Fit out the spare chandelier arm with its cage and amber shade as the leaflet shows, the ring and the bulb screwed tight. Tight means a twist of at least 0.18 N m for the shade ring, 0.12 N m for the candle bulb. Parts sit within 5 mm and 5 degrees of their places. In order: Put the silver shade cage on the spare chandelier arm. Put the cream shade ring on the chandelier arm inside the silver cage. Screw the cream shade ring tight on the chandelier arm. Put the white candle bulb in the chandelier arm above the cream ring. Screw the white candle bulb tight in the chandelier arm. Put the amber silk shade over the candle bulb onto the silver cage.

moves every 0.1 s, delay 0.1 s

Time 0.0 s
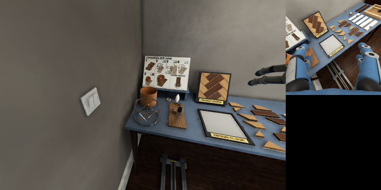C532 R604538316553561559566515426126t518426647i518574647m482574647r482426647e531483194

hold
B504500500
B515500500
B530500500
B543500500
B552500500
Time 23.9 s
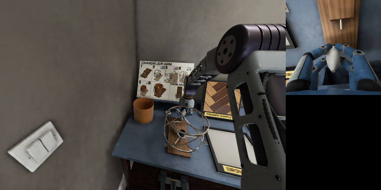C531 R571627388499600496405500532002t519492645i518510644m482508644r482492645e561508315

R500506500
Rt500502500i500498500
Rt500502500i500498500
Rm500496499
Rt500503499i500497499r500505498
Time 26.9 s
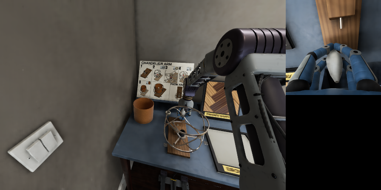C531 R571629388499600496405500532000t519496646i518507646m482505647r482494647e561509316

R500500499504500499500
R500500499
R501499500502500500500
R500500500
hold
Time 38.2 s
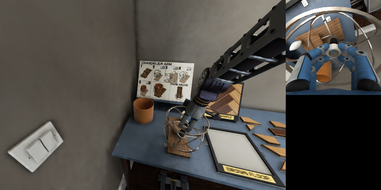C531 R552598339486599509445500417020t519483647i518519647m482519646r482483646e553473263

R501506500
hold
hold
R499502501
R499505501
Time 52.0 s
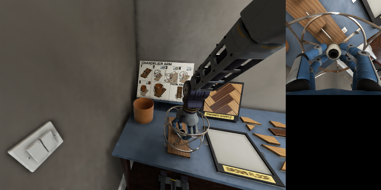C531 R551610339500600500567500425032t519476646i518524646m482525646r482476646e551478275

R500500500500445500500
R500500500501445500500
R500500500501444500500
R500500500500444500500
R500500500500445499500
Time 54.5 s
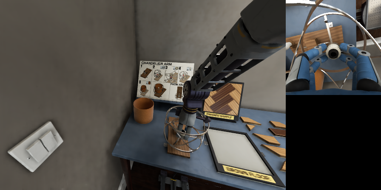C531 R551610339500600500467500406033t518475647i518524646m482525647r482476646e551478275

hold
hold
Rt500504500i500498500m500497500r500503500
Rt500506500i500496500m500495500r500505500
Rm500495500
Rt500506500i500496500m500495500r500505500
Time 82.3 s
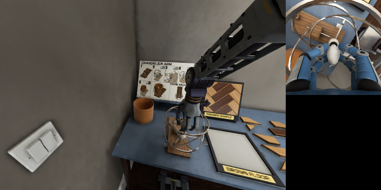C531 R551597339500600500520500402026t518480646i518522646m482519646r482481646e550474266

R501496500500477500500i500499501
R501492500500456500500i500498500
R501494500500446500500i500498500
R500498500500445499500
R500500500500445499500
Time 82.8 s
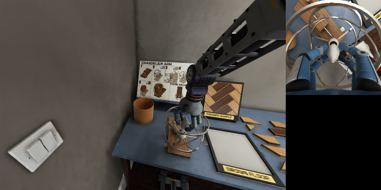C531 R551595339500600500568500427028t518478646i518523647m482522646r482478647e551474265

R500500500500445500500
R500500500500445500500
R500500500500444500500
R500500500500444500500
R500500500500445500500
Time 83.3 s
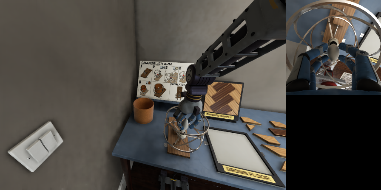C531 R552595339500600500595500533027t518478646i518522647m482522646r482478647e550474265

R500500500500445500500
R500500500500445500500
R500500500500445500500
R500500500500444500500
R500500500500444500500
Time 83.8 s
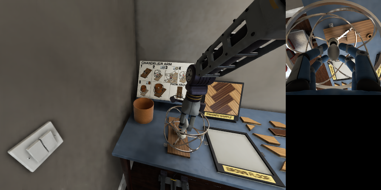C531 R551595339500600500530500595027t518478646i518522647m482522646r482478647e550474265

R500500500500445500500
R500500500500445500500
R500500500500445500500
R500500500500445500500
R500500500501444500500
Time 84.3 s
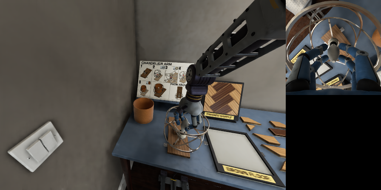C531 R551595339500600500425500566027t518478646i518522647m482522646r482478647e551474265

R500500500501444500500
R500500500500445499500
R500501500500445499500
R500500500500444500500
R500500500500444500500
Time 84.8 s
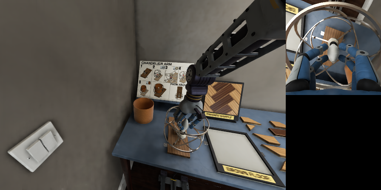C531 R551595339500600500405500468027t518478646i518522647m482522646r482478647e551474265

R500500500500445500500
R500500500500445500500
R500500500501449500500t500501500i500498500r500502500
R500500500501468500500t500505500i500495500m500496501r500506500
R500500500500488499500
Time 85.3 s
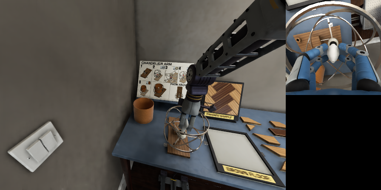C531 R551595339500600500474500404026t518479646i518521647m482521646r482479647e551474265

Rt500505500i500495500m500496500r500506500
Rt500505500i500495500m500494500r500506500
Rt500505500i500495500m500494500r500506500
Rt501500500i500495500r500501500
Rt500499500i500499500m500494500r500500499
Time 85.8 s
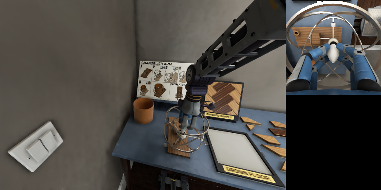C531 R551595339501600500478500402012t518486647i518514647m482515647r482486648e550474265

Rt500505498i500493497m500493497r500509496
Rt500511496i500486494m500486493r500517493
R500500500500504500500t500511496i500486494m500486493
R500500500500523501500
R500500500500544501500
R500500500500554500500i500487494
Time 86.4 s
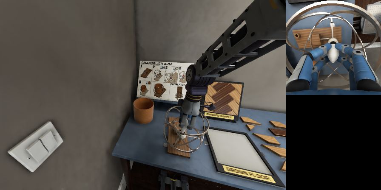C531 R551595339500600500464500407007t519489646i518512646m482511646r482488646e551474265

R500500500500555500500t499509496i500485493m500486493r500516493
R500500500500555500500t499510495i500483492m500484492r500518492
R500500500499556500500t499511495i500481491m500482491r500520491
R500500500499556501500
R501500499500555501500
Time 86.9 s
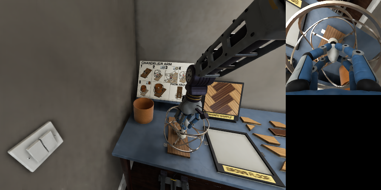C531 R551595339500600500400500493007t519489645i518512646m482511646r482488646e551474265

R500500499500555500500i500482492
R500500499500555500500m500483492
R500500499499555500500
R500500499499556501500
R500500499500556501500
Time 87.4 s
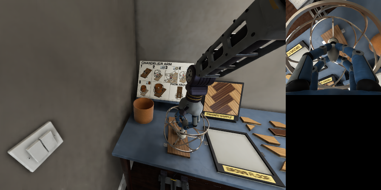C531 R552595339500600500435500576006t519490645i518512646m482511646r482489646e550474265

R500500499500555500500
R500500500499555500500
R499500500499555501500
R499500499500556501500
R500500499500556500500
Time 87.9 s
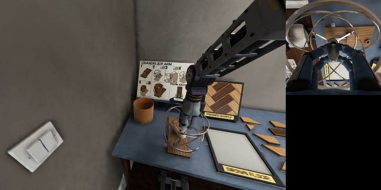C531 R552595339500600500544500590006t519490645i518512646m482511646r482489646e551474265

R500500500500555500500
R500500500500555501500
R500500500500555501500
R500500500500555500500
R499500500500555500500
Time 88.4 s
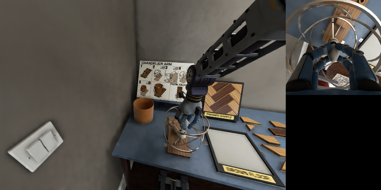C531 R552595339500600500600500508006t519490645i518512646m482511646r482489646e550474265

R500500500500556501500
R500500500500556501500
R500500500500555500500
R500500500500555500500
R500500500500552500500i500481491
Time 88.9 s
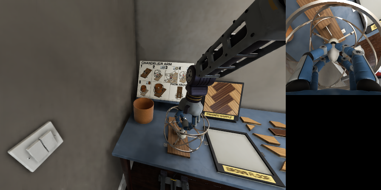C531 R551595339500600500557500418006t519490645i518512646m482511646r482489646e550474265

R500500500500533500500
hold
hold
hold
Rt500505498i500490496m500491496r500510496
Rt500499500i500499500m500499500r500501500
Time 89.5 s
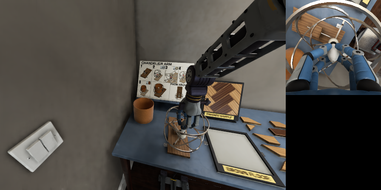C531 R551595339501600500521500402008t519488646i518512647m482512646r482488647e550474265

Ri500501500m500501500r500499500
Rm500501500
Rt500499500i500501500m500501500r500499500
Ri500501500m500502500r500499500
Rt499495500i500506500m500506500r500494500
Rt499490501i500510500m500510500r500490500
Rt499489501i500510500m500510500r500490500
Rt500495501i500504500m500505500r500495500
Rm500501500r500499500
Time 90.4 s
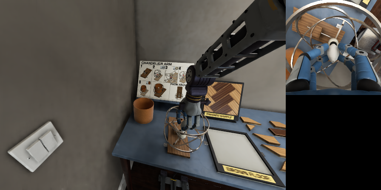C531 R552595339501600500521500402026t519479646i518521647m482521646r482479647e550474265

Rr500501500
R500500500500488500500
R500500500500466500500r500501500
R500500500500450500500
R500500500500445500500
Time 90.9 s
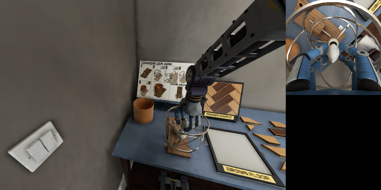C531 R551595339500600500561500420028t519478647i518522647m482522646r482478647e550474265

R500500500500445500500
R500500500500445500500
R500500500500444500500
R500500500500444500500
R500500500501445500500
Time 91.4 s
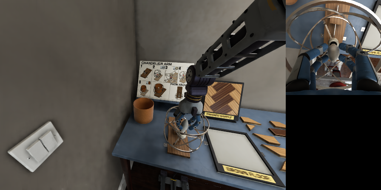C531 R551595339500600499599500513028t519478647i518522647m482522646r482478647e551474265

R500500500501445500500
R500500500500445500500
R500500500500444499500
R500500500500444500500
R500500500500445500500
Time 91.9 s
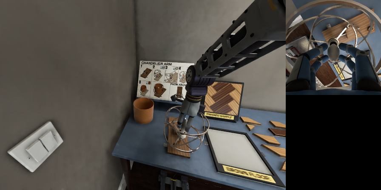C531 R551595339500600500548500588028t519478647i518522647m482522646r482478647e550474265

R500500500500445500500
R500500500500445500500
R500500500501445500500
R500500500501444500500
R500500500500444499500
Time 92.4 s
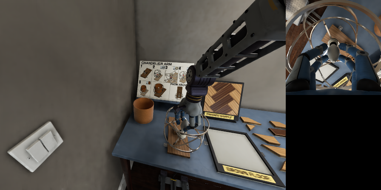C531 R551595339500600500439500580028t519478647i518522647m482522646r482478647e551474265

R500500500500445499500
R500500500500445500500
R500500500500445500500
R500500500500444500500
R500500500500444500500
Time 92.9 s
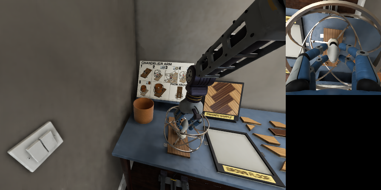C531 R551595339500600500400500498028t519478647i518522647m482522646r482478647e551474265

R500500500501445499500
R500500500501445499500
R500500500500445500500
R500500500500445500500
R500500500500457500500
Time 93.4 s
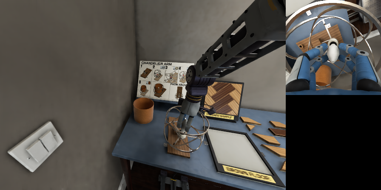C531 R551595339500600500452500412028t519478647i518522647m482522646r482478647e550474265

R500500500500479500500
hold
hold
Rt500504500i500497500m500497500r500504500
Rt500506500i500495500m500496500r500505500
Rm500496500r500505500
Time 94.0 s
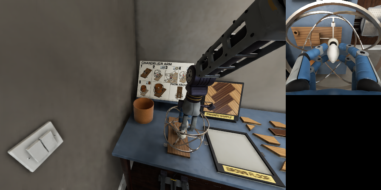C531 R551595339500600500479500402027t519479647i518522647m482521646r482479647e551474265

Rt500506500i500495500m500496500r500505500
Rt500506500i500495500m500496500r500505500
Rt500506500i500495500m500496500r500505500
Rt500500499i500495500m500496500r500502500
Ri500499500m500496500r500500499
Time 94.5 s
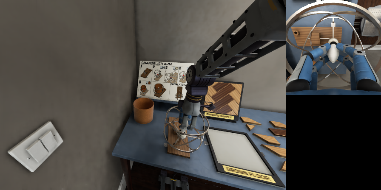C531 R551595339500600500478500402012t519487647i518515647m482515646r482485647e551474265

Rm500495500
Rt500506499i500495498m500496499r500507498
Rt500512497i500487495m500490496r500515495
Rt500516494i500480491m500484492r500522491
R500500500500512500500t499515493i500481491m500482491
R500500500500534500500i500481491
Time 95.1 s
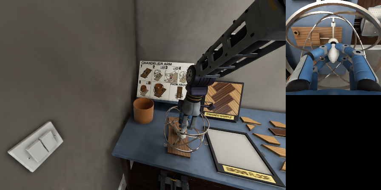C531 R551595339500600500476500403004t520491646i518512646m482512646r482488646e551474265

R500500500500550500500
R500500500500555500500
R500500500499556500500
R500500500499556500500
R500500500500555500500
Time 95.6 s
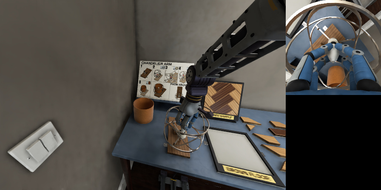C531 R551595339500600500407500462003t520492645i518512646m482512646r482488646e550474265

R500500500500555500500
R500500500500556501500
R500500499500556501500
R500500499499555500500
R500500500499555500500
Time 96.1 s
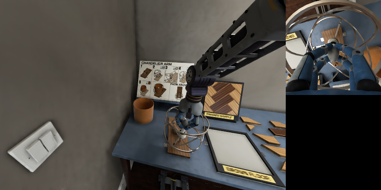C531 R551596339500600501421500561003t520492645i518512646m482512646r482488646e550474265

R500500499500556501500
R500500499500556501500
R500500500499555501500
R500500500499555501500
R500500499500556501500
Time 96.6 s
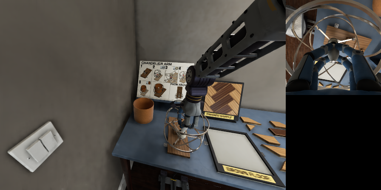C531 R552596339500600500503500600003t520492645i518512646m482512646r482488646e550474265

R500500499500556500500
R500500500500555500500
R500500500500555501500
R500500500500556501500
R500500500500556501500
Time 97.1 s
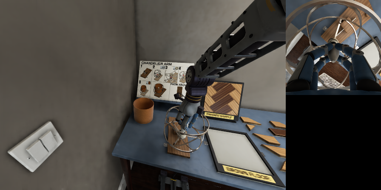C531 R552596339500600500588500548003t520492645i518512646m482512646r482488646e550474265

R500500500500555500500
R500500500500555500500
R500500500500555500500
R500500500500556500500
R500500500500556500500
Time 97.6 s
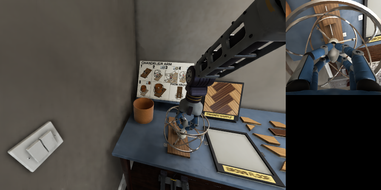C531 R552596339500600499585500448003t520492645i518512646m482512646r482488646e551474266

R500500500500555500500
R500500500500543500500
R500500500500521500500
hold
hold
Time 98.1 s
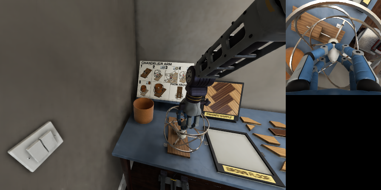C531 R552596339500600499520499402003t520492645i518512646m482512646r482488646e551474266

Rt499510496m500483492
Rt499504497i500488494m500489494r500513494
Rt499494500i500500498m500501498r500500498
Rt499487501i500509500m500509500r500492500
Rt499486502i500511501m500510501r500490501
Rt499488502i500511501m500511502r500490501
Rt499496501i500505501m500505501r500494501
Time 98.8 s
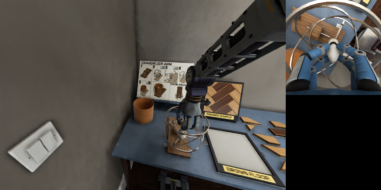C531 R552596339500600500520500402020t519482646i518517646m482517646r482483646e551474266

Ri500501500m500501500r500498500
R500500500500497500500t500502500r500501500
R500500500500479500500m500499500
R500500500501459500500
R500500500501451500500
